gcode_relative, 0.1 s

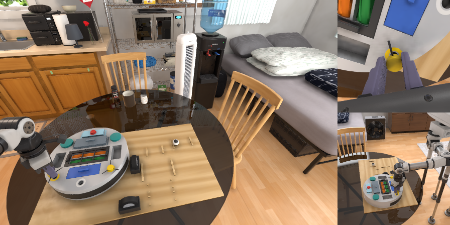R 721 251 117, -1 -1 -100, -93 -38 1, 24. Base. Camera 250 -32 655, 73 -30 -61, -37 -93 0

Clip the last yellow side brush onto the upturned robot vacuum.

G91 G1 X-0.1 Y-0.1 Z-2.9 A0.0 B0.0 C0.0 S0.3
